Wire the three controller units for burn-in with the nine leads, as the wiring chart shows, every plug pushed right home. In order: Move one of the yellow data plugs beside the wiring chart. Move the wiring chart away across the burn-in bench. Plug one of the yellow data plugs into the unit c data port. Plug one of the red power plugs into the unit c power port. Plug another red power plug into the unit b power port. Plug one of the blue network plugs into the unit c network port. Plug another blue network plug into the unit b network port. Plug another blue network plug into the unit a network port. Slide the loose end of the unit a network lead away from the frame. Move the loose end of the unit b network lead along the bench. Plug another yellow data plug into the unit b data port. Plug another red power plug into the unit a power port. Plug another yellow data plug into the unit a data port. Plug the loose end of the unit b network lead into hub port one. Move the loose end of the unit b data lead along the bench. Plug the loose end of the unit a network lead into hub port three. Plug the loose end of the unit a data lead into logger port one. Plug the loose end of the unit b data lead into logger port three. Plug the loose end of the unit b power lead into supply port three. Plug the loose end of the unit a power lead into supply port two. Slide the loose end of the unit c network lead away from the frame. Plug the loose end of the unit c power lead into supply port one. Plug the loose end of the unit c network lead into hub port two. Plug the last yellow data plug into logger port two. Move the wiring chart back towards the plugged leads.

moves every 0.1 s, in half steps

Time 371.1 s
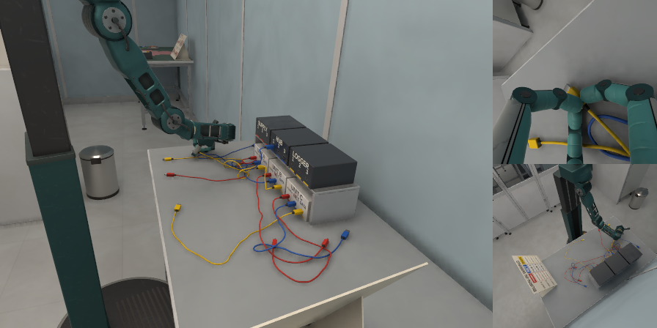C525 R449650593456580542557561445008t500501630i514508637m483510636e436590520

R501476498
R507450490
R533434463507510499500m515491489
R557434433513518500500
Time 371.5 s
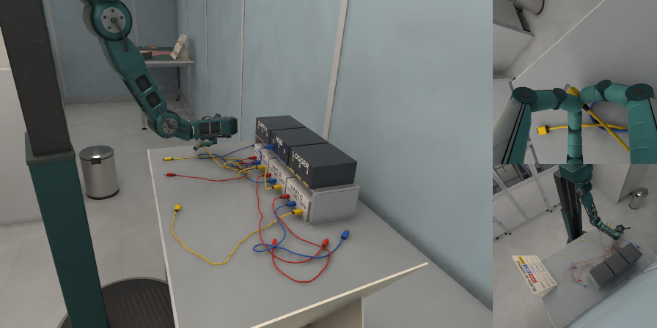C525 R453640588459579546555562444008t500501630i514508637m483510637e434592516

R567438409516522499500
R567440400517524498500
R560444392514528494500
R555448389511530492500
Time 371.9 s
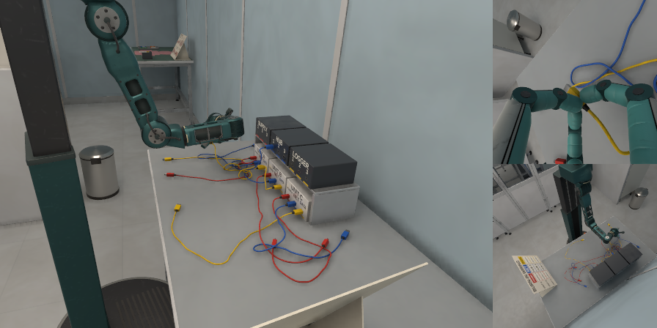C525 R467627567472574562546567442008t500501630i514508637m483510637e430596503

R548450385506532492500
R544452383504536493500
R544456381500544496500
R545460382497550496500
